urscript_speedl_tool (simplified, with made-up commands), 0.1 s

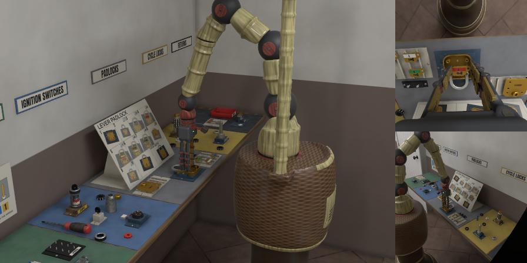R -43 836 1937, 1 100 0, -39 0 -92, 50. Base. Camera 892, 0 34 94, 100 0 0

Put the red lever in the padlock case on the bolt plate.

speedl(in_tool([0.000, 0.000, 0.000, 0.00, 0.00, 0.00]), a=5)
rq_move(169)
set_base([0.000, 0.000, 0.00])
